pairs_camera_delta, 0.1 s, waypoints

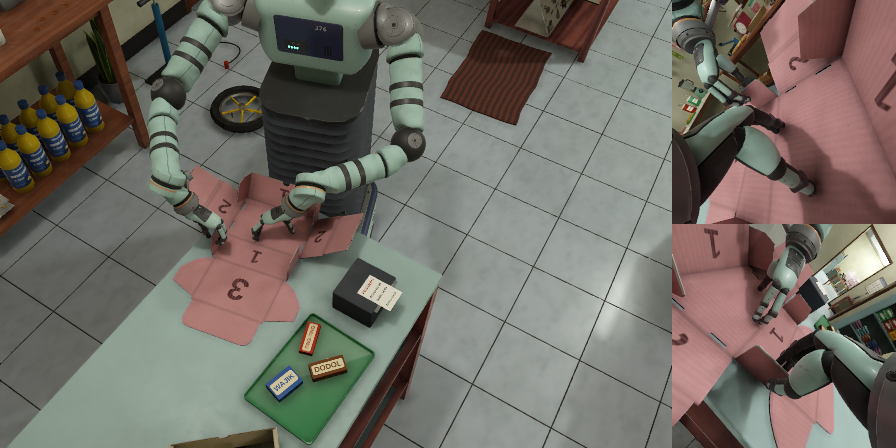R -314 33 1618, -4 63 77, 92 32 -22, 19, tips 13 23 105, 18 55 105, 4 55 105. L -163 24 1675, -2 62 79, 98 -13 13, 81, tips 13 8 104, 18 -86 105, 4 -87 105. Base. Camera 2180, 2 -59 -80

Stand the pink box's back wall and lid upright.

R: position x=+1 y=+3 z=+4 rotation rx=+0.0 ry=+0.9 rz=+1.2 grip=-11 thumb thumb_x=+0 thumb_y=+6 thumb_z=+0 index index_x=+0 index_y=-6 index_z=+0 middle middle_x=+0 middle_y=-6 middle_z=+0 | L: position x=+3 y=+5 z=+7 rotation rx=+0.1 ry=+0.1 rz=+0.2 grip=-1 thumb thumb_x=+0 thumb_y=+0 thumb_z=+0 index index_x=+0 index_y=+0 index_z=+0 middle middle_x=+0 middle_y=+0 middle_z=+0 | base forward=+0 left=-1 turn_left=+0.0
